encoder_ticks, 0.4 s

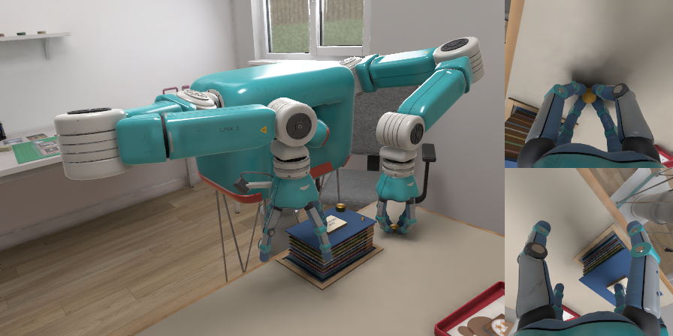R joints 77 76 -65 130 97 -87 -20, 354 -262 949, 0 1 -100, -2 100 1, 126, tips 0 -73 123, 72 0 123, 0 73 123, -72 0 123. L joints 102 25 -93 97 -81 69 168, 389 -4 880, 1 0 -100, 21 98 0, 15, tips 0 14 122, 14 0 122, 0 -14 122, -14 0 122. Torso joints 400. Base. Camera 780 -653 1308, -76 55 -36, 61 79 -8
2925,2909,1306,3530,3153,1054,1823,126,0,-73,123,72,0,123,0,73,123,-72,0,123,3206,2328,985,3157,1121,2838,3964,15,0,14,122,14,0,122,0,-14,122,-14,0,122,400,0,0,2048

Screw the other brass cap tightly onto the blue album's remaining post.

2927,2903,1302,3529,3148,1049,1828,126,0,-73,123,73,0,123,0,70,125,-72,0,123,3224,2340,1002,3163,1142,2855,3959,0,0,5,117,0,0,115,0,0,115,-1,0,115,400,0,0,2048
